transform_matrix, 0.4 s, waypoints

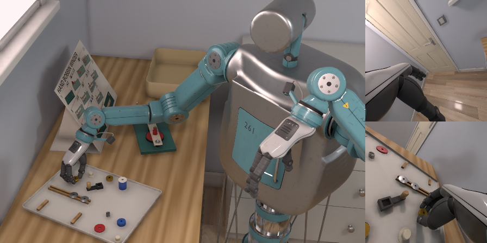R 469 -497 19, 0 1 -100, 99 11 0, 17, tips 16 30 124, 24 61 125, 7 63 125. L 426 267 504, 0 0 -100, -100 0 0, 96, tips 15 12 123, 21 -106 124, 4 -106 125. Base. Camera 1133 766 1188, -56 -62 -55, -76 65 5
right matrix: -0.108 0.994 0.001 0.469 0.994 0.108 0.006 -0.497 0.005 0.002 -1.000 0.019; gripper: 0.017; thumb: 0.016 0.030 0.124; index: 0.024 0.061 0.125; middle: 0.007 0.063 0.125
left matrix: 0.000 -1.000 -0.001 0.426 -1.000 0.000 -0.001 0.267 0.001 0.001 -1.000 0.504; gripper: 0.096; thumb: 0.015 0.012 0.123; index: 0.021 -0.106 0.124; middle: 0.004 -0.106 0.125
base: 0.000 0.000 0.000

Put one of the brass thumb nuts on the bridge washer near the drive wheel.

right matrix: -0.099 0.995 0.004 0.448 0.995 0.099 -0.002 -0.496 -0.003 0.004 -1.000 0.047; gripper: 0.003; thumb: 0.017 0.048 0.118; index: 0.023 0.053 0.122; middle: 0.006 0.053 0.121
left matrix: 0.001 -1.000 -0.001 0.426 -1.000 -0.001 0.000 0.266 0.000 0.001 -1.000 0.503
base: 0.000 0.000 0.001
